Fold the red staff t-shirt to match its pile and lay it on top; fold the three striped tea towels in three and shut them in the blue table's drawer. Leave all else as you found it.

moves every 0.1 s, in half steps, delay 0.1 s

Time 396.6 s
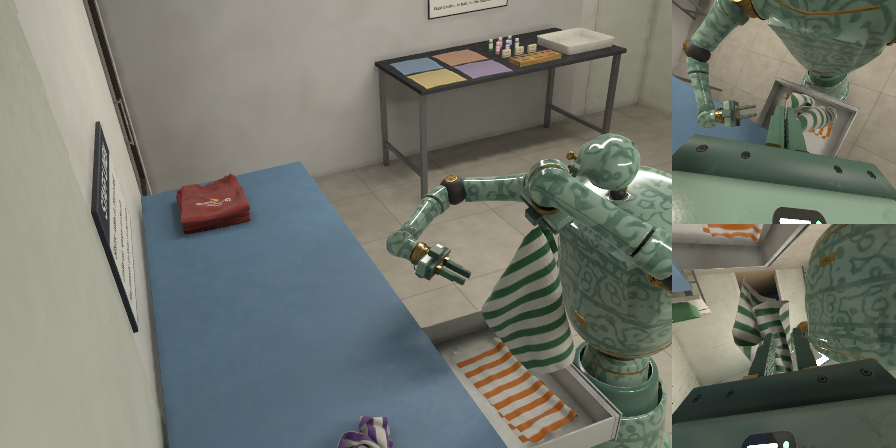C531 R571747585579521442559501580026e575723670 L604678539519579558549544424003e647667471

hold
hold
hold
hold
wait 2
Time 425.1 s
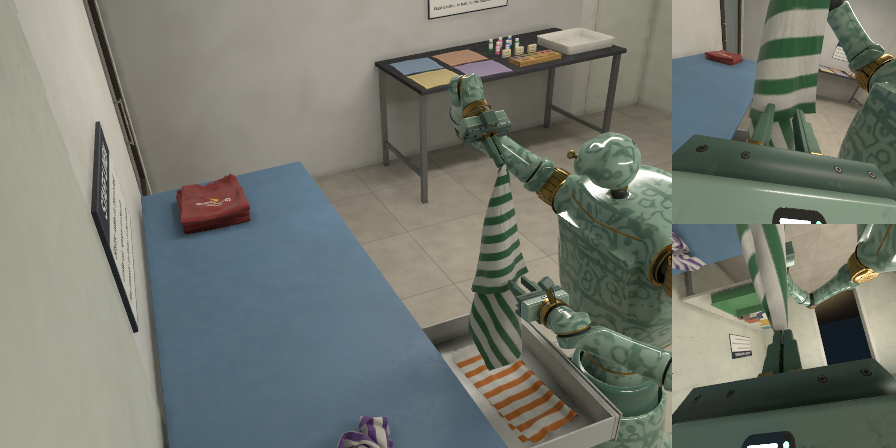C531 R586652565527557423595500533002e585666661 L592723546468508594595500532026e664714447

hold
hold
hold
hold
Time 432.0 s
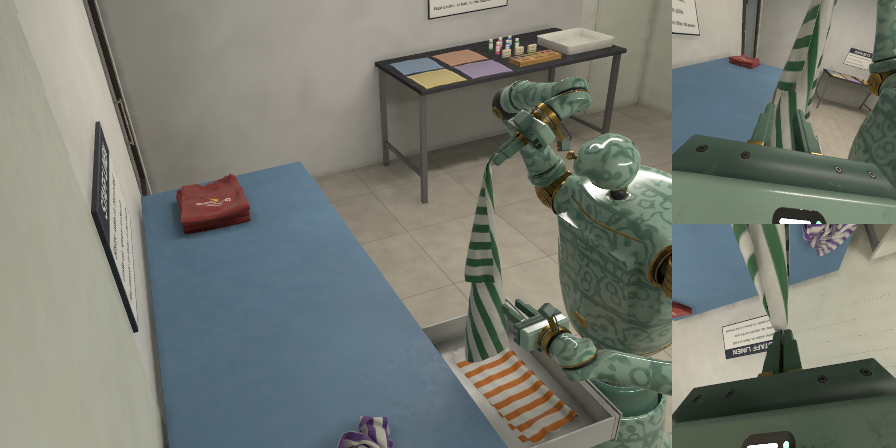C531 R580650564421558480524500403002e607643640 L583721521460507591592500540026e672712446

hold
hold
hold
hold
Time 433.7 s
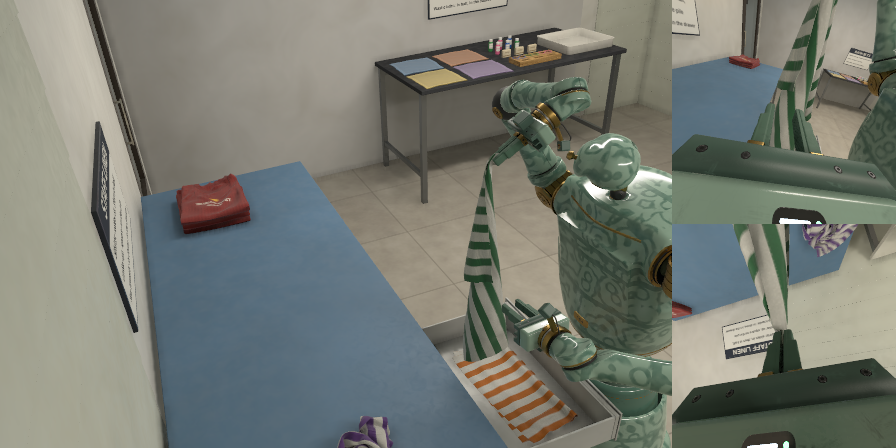C531 R580650564421558480524500403002e607643640 L583721521460507591592500540026e672712446

hold
hold
L496496520501496502500
L492496536501494502500
L490496546501494502500
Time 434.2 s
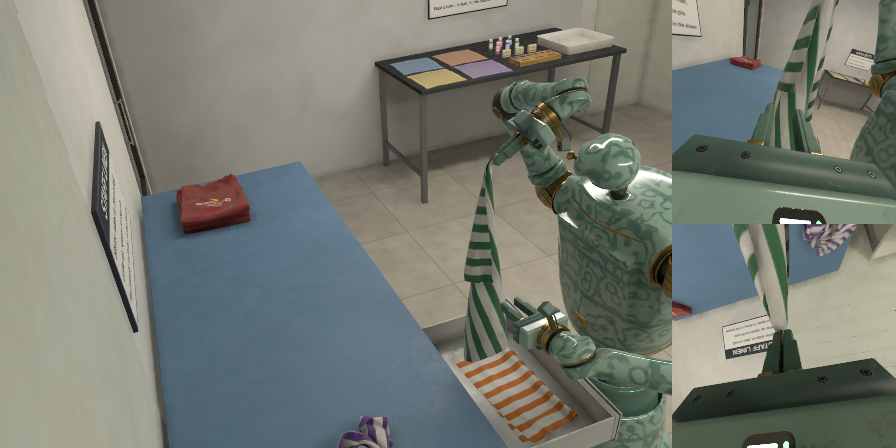C531 R580650564421558480524500403002e607643640 L582720524458506591591500542026e672713446

L490494546501494502500
L491494545501494502500
L491496545501494502500
L491496545501494502500
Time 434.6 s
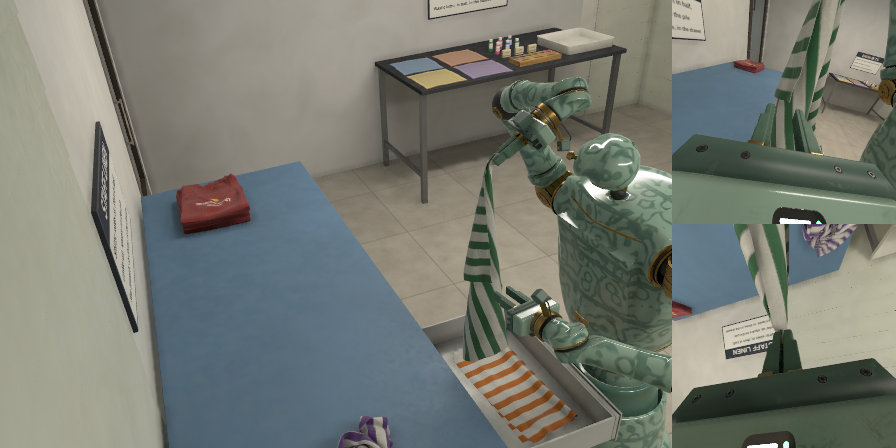C531 R580650564421558480524500403002e607643640 L580719533455505589589500545026e667713447

L492494542501494502500
L494496527
L498498510501498502500
hold
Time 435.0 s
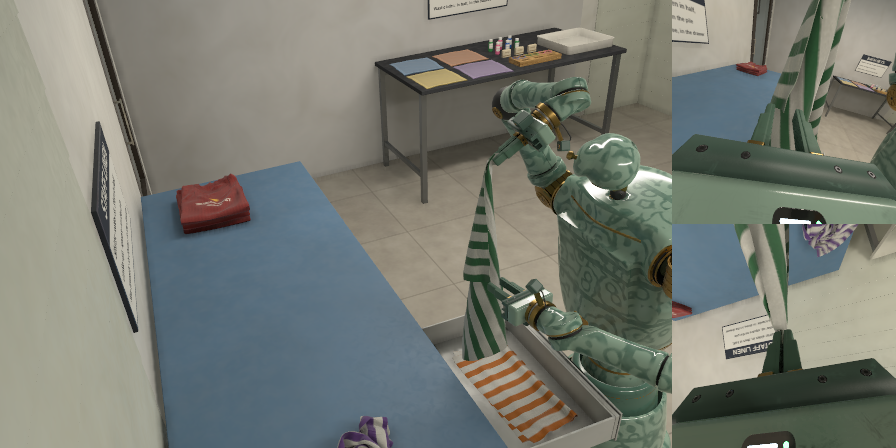C531 R579650564421558480524500403002e607643640 L578719540452504588588500548026e662714448

hold
hold
hold
hold
hold
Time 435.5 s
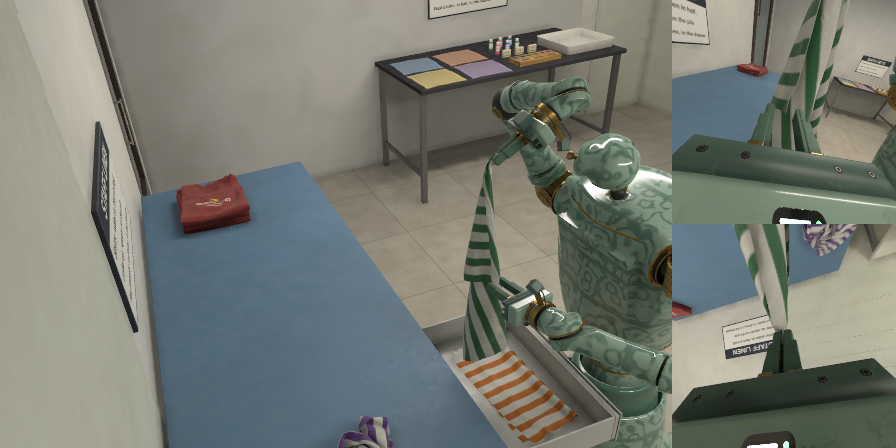C531 R579650564421558480524500403002e607643640 L578719540451503587587501549026e662715448

hold
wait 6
L495500515
L487500530
L480500538500500497500
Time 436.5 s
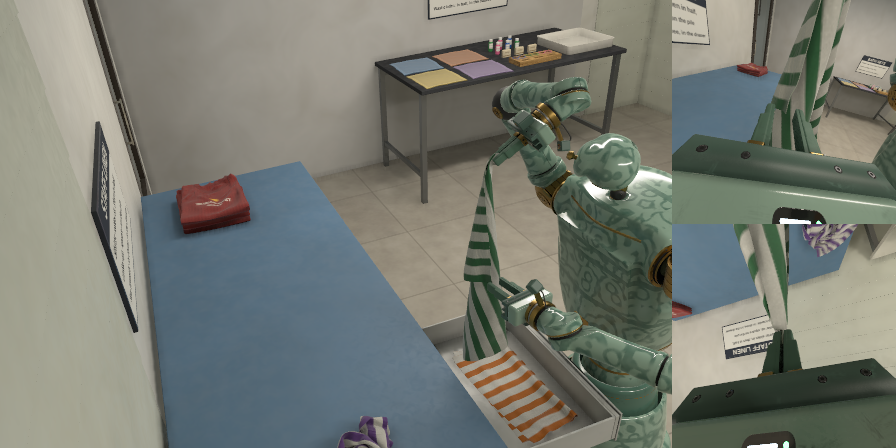C531 R580650564421558480524500403002e607643640 L577719541451503587587501549026e661715448

L479500537
L481500536
L484500533
L492500521
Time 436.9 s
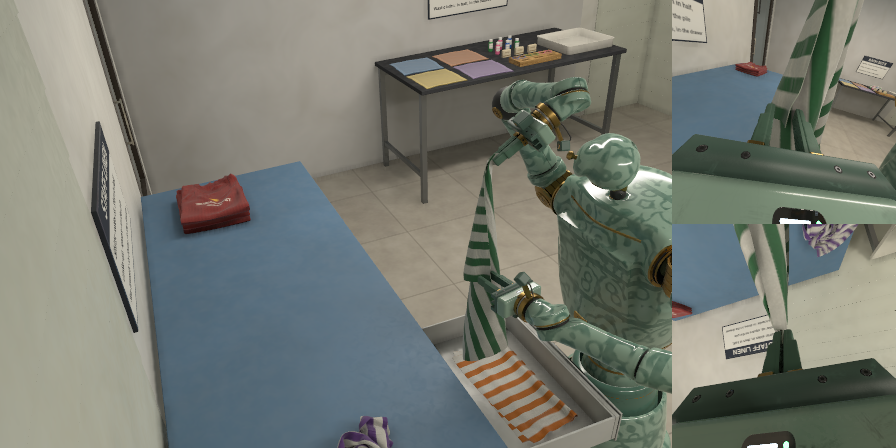C531 R580650564421558480524500403002e607643640 L573719549452504587587500549026e652714452

hold
L501498502
hold
hold
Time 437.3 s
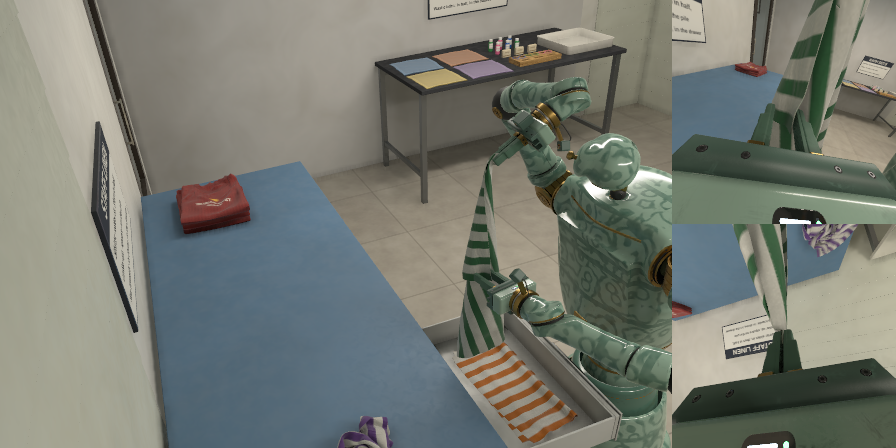C531 R580650564421558480524500403002e607643640 L572719552451504587587500549026e650715453

hold
hold
hold
hold
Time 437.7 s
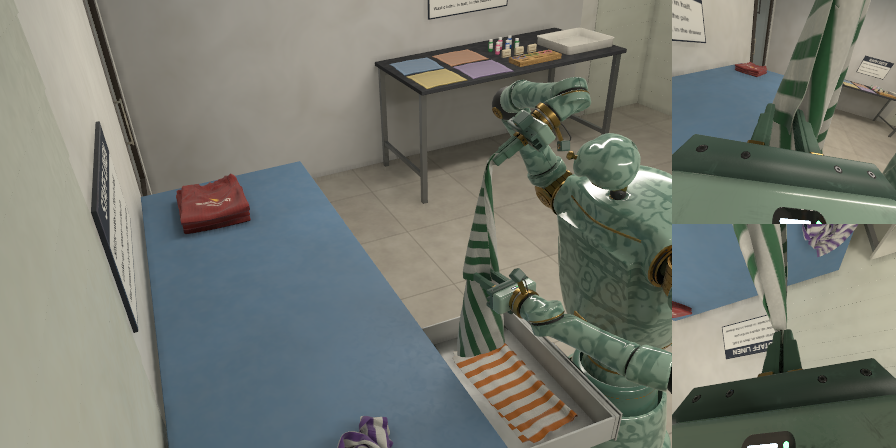C531 R580650564421558480524500403002e607643640 L572719552451504587587500549026e649715453

hold
hold
hold
hold
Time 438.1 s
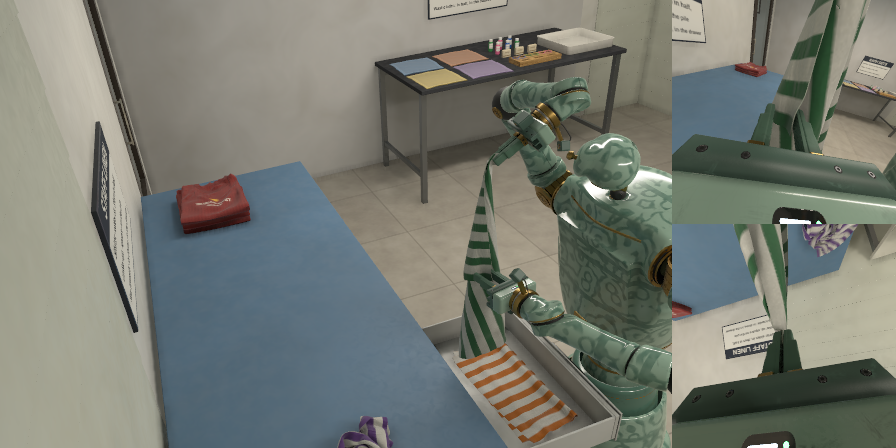C531 R579650564421558480524500403002e607643640 L572719552451504587587500549026e649715453

hold
hold
hold
hold
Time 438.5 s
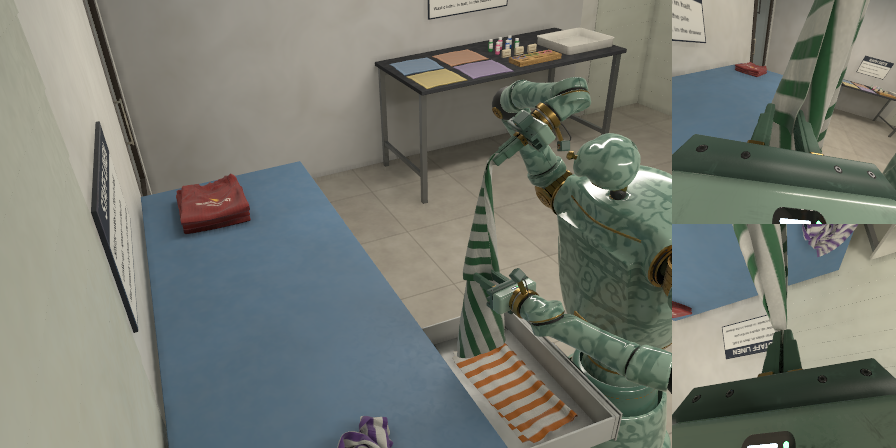C531 R579650564421558480524500403002e607643640 L572719552451504587587500549026e650715453

hold
hold
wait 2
L503500500500500500491
L503500500500500500483
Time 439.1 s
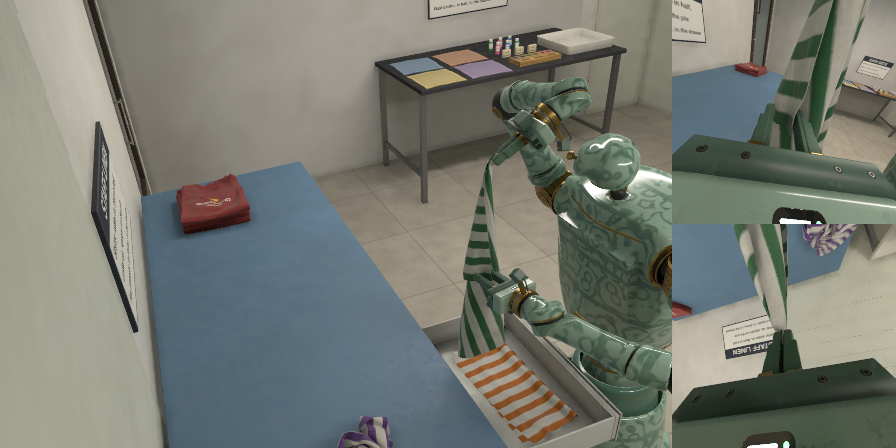C531 R580650564421558480524500403002e607643640 L572719552451504587587500549026e650715453

hold
L501498502501500502495
L501498502501500502491
hold
